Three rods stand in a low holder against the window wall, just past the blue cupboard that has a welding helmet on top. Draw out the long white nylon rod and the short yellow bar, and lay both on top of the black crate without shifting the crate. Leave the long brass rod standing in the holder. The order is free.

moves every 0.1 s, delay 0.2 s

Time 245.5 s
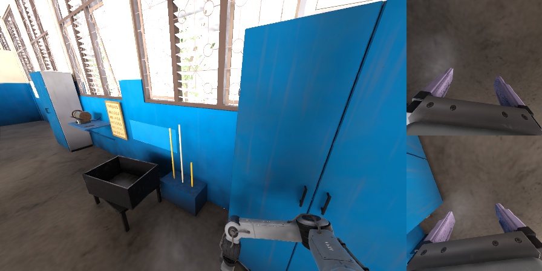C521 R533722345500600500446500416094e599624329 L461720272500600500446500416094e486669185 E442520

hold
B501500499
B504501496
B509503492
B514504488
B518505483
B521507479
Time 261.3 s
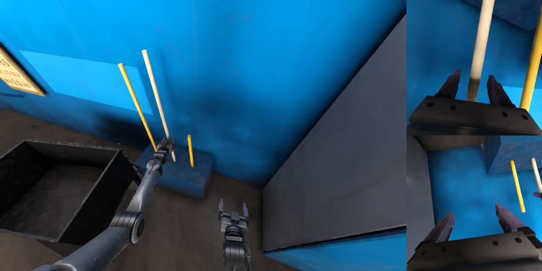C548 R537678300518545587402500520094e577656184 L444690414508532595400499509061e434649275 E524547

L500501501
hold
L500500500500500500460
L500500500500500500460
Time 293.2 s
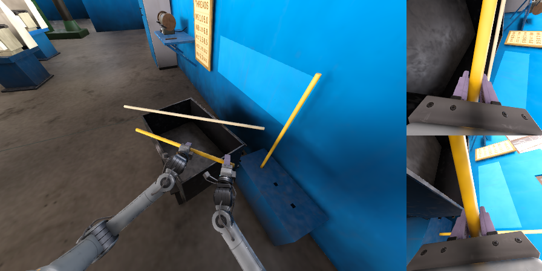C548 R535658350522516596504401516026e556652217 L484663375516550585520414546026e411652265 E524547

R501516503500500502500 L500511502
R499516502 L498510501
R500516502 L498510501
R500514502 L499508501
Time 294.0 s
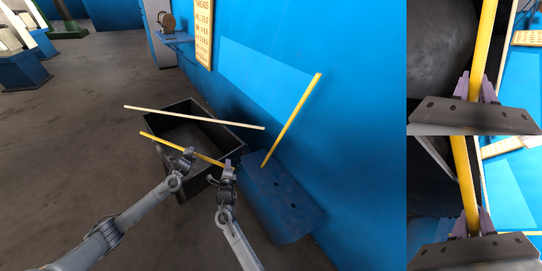C548 R538672352521519596509402518026e554652217 L485675377514552585524415548026e416652267 E524547

hold
R500502502500500499525 L500505501498500499525
hold
hold
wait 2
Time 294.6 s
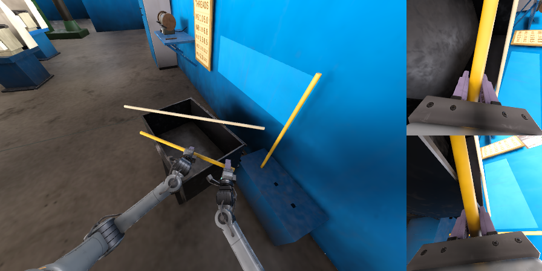C548 R538673352521519596509402517026e553652217 L486676377514552584524415548028e416652267 E524547

hold
R500499500
hold
R500500498499500499540 L500500498500500500540
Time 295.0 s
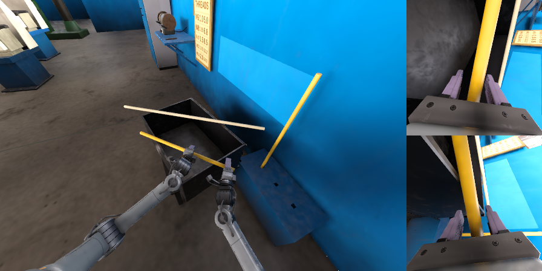C548 R538673353521519596508402518051e553652217 L485677377514553584523416549051e416653266 E524547

R499498492500500500540 L499496493500500500540
R497495485500501500529e507504489 L498491487500500500540
R496493478 L497487480500499500540
R495491473500500500500 L497483476500499500536
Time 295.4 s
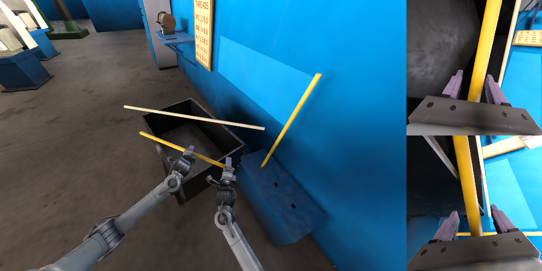C548 R537673351521519596508402518080e553652216 L485676376514553584523416549051e415653265 E524547

R495487469 L496478473
R494483467 L496473472
R494481467e510506479 L496470472501500501500
R495480469e510504482 L496470473
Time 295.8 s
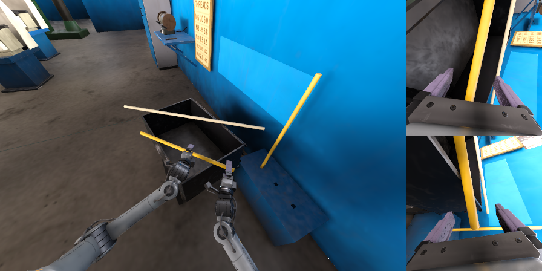C548 R535669340522519596508402518094e557656207 L484668366514553584522416549094e409652263 E524547

R496481474e506504485 L497472477
R496483478e503503488 L498475481
R496485483501500499500 L498479485
R497489488 L498484489e495482523
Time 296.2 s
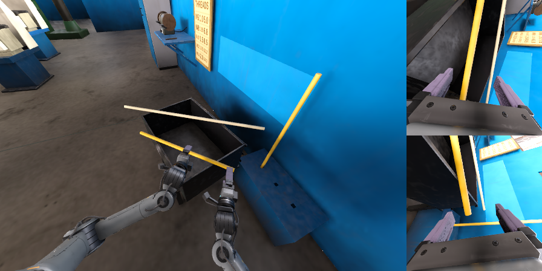C548 R533660326522520596508402518094e561658198 L482656354514552584523416548094e401647267 E524547

R500494493 L498491495
L500498499
hold
hold
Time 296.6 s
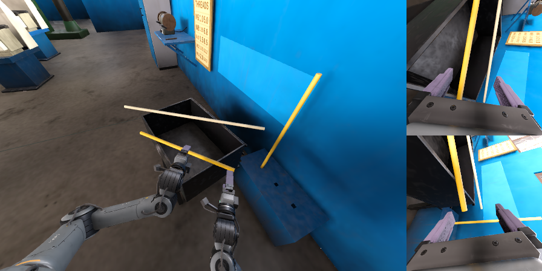C548 R531655320522519596507402518094e561659195 L481649348514552584523416548094e398640275 E524547

hold
hold
L499499501
hold
hold
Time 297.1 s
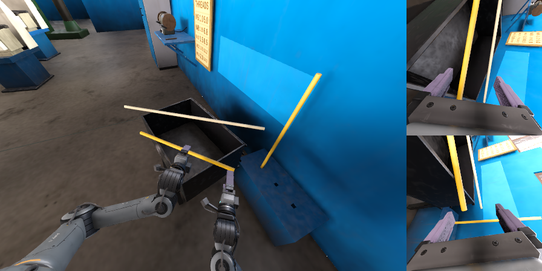C548 R531655320522519596507402517094e561659195 L481649348513552584523416548094e398640276 E524547

hold
hold
hold
hold
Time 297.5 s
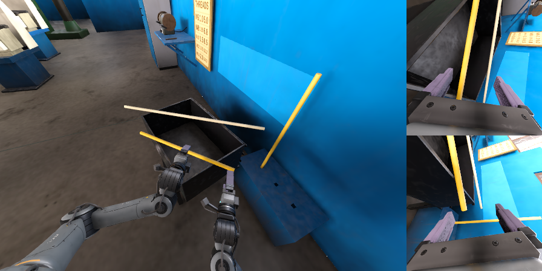C548 R531655320522519596507402517094e561659195 L481648349513552584523416548094e398640275 E524547

hold
hold
hold
hold
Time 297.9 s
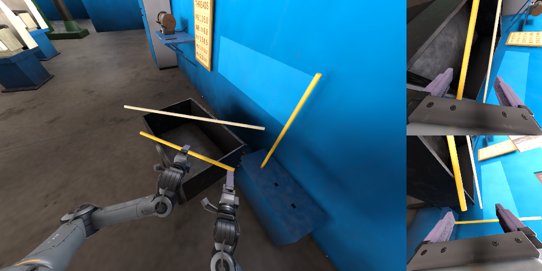C548 R531655320522519596507402517094e561659195 L481649349513552584523416548094e398640275 E524547

done
